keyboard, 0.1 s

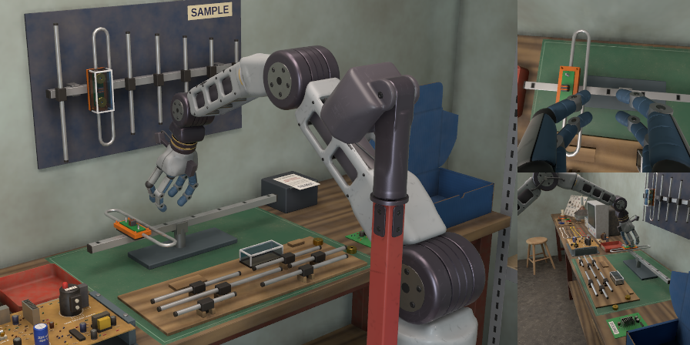R -213 651 1806, -28 92 27, 71 1 71, 36, tips 18 -26 146, 18 26 146, -18 26 146, -18 -26 146. Base. Camera 806, 0 31 95, 100 0 0

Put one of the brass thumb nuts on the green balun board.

> d23 f3 w5 q1
